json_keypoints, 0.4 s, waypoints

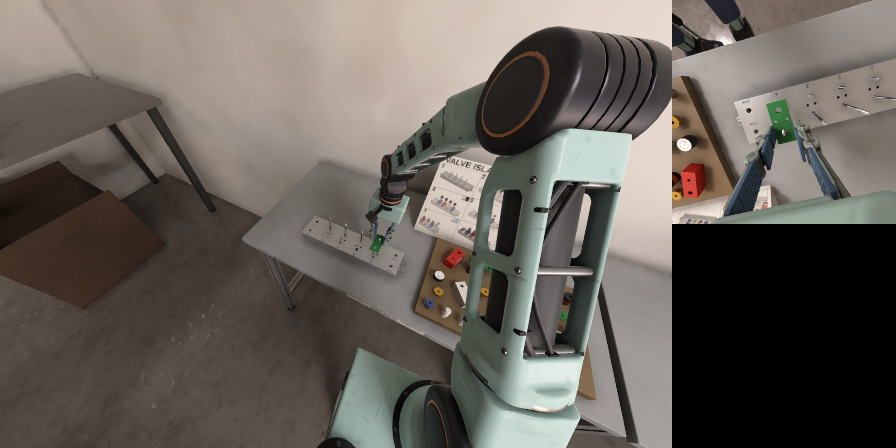R 461 211 88, 0 0 -100, 8 100 0, 31. Base. Head 24 50. Camera -10 166 694, 59 26 -77, 40 -92 0
{"arm": {"points": [461.7, 210.4, 208.3, 459.4, 185.5, 88.2, 463.4, 236.2, 88.4]}, "base": [0.0, 0.0, 0.000], "head": [0.413, 0.874]}

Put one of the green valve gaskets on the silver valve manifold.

{"arm": {"points": [461.3, 210.2, 174.8, 459.6, 190.2, 54.7, 462.9, 231.4, 54.9]}, "base": [-0.1, -0.2, 0.000]}
